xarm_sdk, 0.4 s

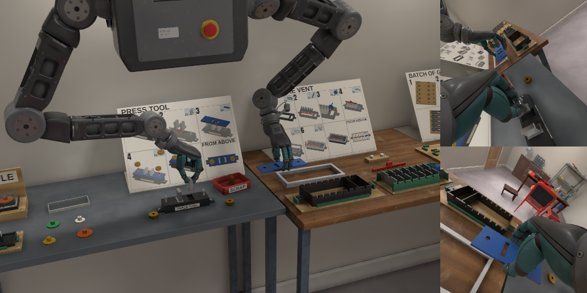R 85 -342 93, 1 -1 -100, -100 0 -1, 47, tips 15 16 124, 24 77 126, 6 78 125, -10 44 56. L 86 -24 94, 1 1 -100, -4 100 1, 5, tips 16 -35 124, 24 -55 125, 7 -55 126, -10 -42 57. Base. Camera -1248 274 737, 89 -27 -37, -30 -95 -4
right.set_servo_cartesian([85.1, -341.7, 93.3, -179.6, -0.5, -89.9])
right.set_gripper_position(413)
right.move_thumb(14.9, 16.0, 124.3)
right.move_index(24.5, 77.4, 125.6)
right.move_middle(5.8, 77.8, 125.2)
right.move_ring(-10.1, 43.5, 55.6)
left.set_servo_cartesian([85.7, -24.3, 93.8, 179.7, 0.8, -177.8])
left.set_gripper_position(41)
left.move_thumb(15.6, -35.4, 124.1)
left.move_index(23.8, -55.0, 125.3)
left.move_middle(6.7, -54.9, 125.5)
left.move_ring(-10.1, -42.2, 56.6)
base.move(0.0, 0.0, 0.0)

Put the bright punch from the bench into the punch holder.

right.set_servo_cartesian([84.4, -342.8, 94.1, -179.7, -0.6, -89.9])
right.set_gripper_position(281)
right.move_thumb(16.2, 37.9, 120.3)
right.move_index(23.6, 66.3, 124.1)
right.move_middle(6.2, 67.6, 122.5)
right.move_ring(-10.1, 43.6, 55.6)
left.set_servo_cartesian([85.5, -20.3, 76.2, 179.8, 0.3, -179.5])
left.set_gripper_position(0)
left.move_thumb(17.6, -56.0, 116.1)
left.move_index(21.4, -44.2, 120.7)
left.move_middle(5.6, -44.3, 120.3)
left.move_ring(-10.1, -43.1, 55.7)
base.move(0.1, 0.0, 0.0)
